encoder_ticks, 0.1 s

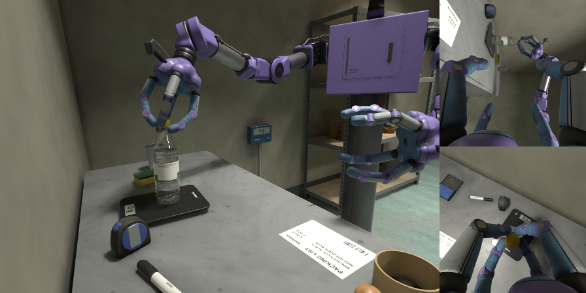R joints 71 14 36 36 -88 151, 923 -432 1091, 55 -2 -83, -62 -68 -40, 26, tips 0 -21 174, 19 0 174, 2 25 177, -26 -3 177. L joints 29 -2 70 112 -89 170, 714 -22 1032, 25 -97 0, 68 17 71, 140, tips 0 80 179, 80 0 179, 0 -80 179, -79 0 179. Camera 1354 6 1173, -82 -52 -24, -52 85 -5
2854,2204,2453,2457,1051,3771,26,0,-21,174,19,0,174,2,25,177,-26,-3,177,2377,2022,2841,3321,1031,3984,140,0,80,179,80,0,179,0,-80,179,-79,0,179

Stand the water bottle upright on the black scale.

2854,2205,2443,2442,1072,3770,11,0,-19,174,13,0,171,-1,13,171,-13,1,171,2377,2023,2841,3322,1031,3984,140,0,80,179,80,0,179,0,-80,179,-80,0,179
